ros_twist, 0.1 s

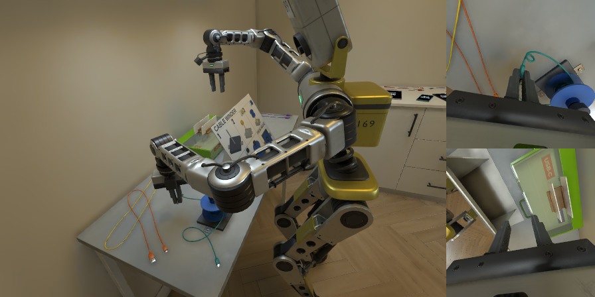R 451 -200 327, 0 0 -100, 91 -41 0, 40. L 507 253 77, 0 0 -100, -93 -36 1, 7. Base. Camera 184 752 575, 24 -84 -49, -97 -22 -10

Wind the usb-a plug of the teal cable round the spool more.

right_twist: {linear: {x: 0.000, y: 0.000, z: 0.000}, angular: {x: 0.00, y: 0.00, z: 0.00}}
right_gripper: {position: 0.040}
left_twist: {linear: {x: -0.009, y: 0.020, z: 0.001}, angular: {x: -0.01, y: 0.00, z: 0.10}}
left_gripper: {position: 0.000}
cmd_vel: {linear: {x: 0.000, y: 0.000}, angular: {z: 0.00}}
